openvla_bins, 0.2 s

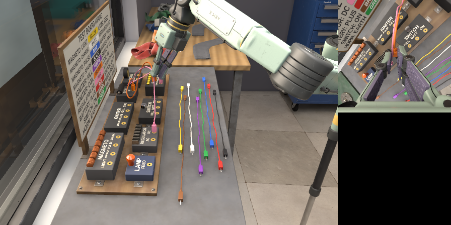R -37 -128 940, -39 76 51, 72 -9 69, 11. Base. Camera 594, -2 -85 -52

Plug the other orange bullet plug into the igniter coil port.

115 122 142 149 105 131 0 128 128 128
